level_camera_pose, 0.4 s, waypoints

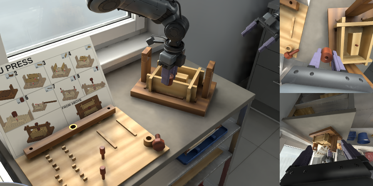R 490 557 1122, -71 66 -22, 52 29 -80, 94. L 115 602 896, -5 100 7, 61 -2 79, 35. Base. Camera 756, 1 60 80, 100 -2 0
R623639530429566478552529420094 L529650474495600507561498579035 B500500500

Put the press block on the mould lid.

R623639531 L539646500499600501562500578000
